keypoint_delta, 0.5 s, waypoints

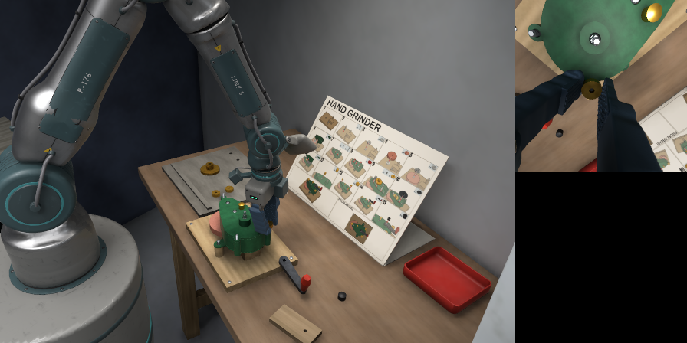R 34 648 805, 8 99 12, 48 -14 87, 23. Base. Camera 759, 0 54 84, 100 -1 0

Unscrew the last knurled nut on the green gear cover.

R506500499501498513423502484 B500500500
